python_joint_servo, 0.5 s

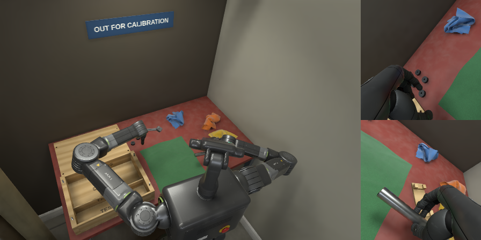R joints 23 70 -30 138 42 -78 57, 371 -281 941, 0 0 -100, 100 -2 0, 16, tips 16 30 124, 24 62 126, 7 61 125, -10 43 56, -22 42 51. L joints 103 30 -109 97 65 -55 63, 551 75 993, 0 0 -100, -97 25 0, 27, tips 15 -18 124, 15 -76 125, 6 -44 74, -10 -40 66, -22 -39 60. Torso joints 322. Base. Camera -317 306 2026, 64 -34 -69, -39 -91 9
right.servo_j([0.399, 1.225, -0.524, 2.402, 0.726, -1.357, 0.995])
right.gripper.move(0.016)
right.move_thumb(0.016, 0.030, 0.124)
right.move_index(0.024, 0.062, 0.126)
right.move_middle(0.007, 0.061, 0.125)
right.move_ring(-0.010, 0.043, 0.056)
right.move_little(-0.022, 0.042, 0.051)
left.servo_j([1.803, 0.529, -1.900, 1.689, 1.139, -0.961, 1.107])
left.gripper.move(0.027)
left.move_thumb(0.015, -0.018, 0.124)
left.move_index(0.015, -0.076, 0.125)
left.move_middle(0.006, -0.044, 0.074)
left.move_ring(-0.010, -0.040, 0.066)
left.move_little(-0.022, -0.039, 0.060)
torso.move(0.322)
base.move(0.000, 0.000, 0.000)

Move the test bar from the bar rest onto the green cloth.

right.servo_j([0.545, 1.087, -0.618, 2.420, 0.739, -1.466, 0.925])
right.gripper.move(0.001)
right.move_thumb(0.019, 0.052, 0.117)
right.move_index(0.022, 0.050, 0.121)
right.move_middle(0.005, 0.051, 0.120)
right.move_ring(-0.010, 0.044, 0.056)
left.servo_j([1.804, 0.528, -1.900, 1.691, 1.139, -0.963, 1.109])
left.move_index(0.015, -0.075, 0.125)
left.move_middle(0.006, -0.044, 0.073)
left.move_little(-0.021, -0.039, 0.060)
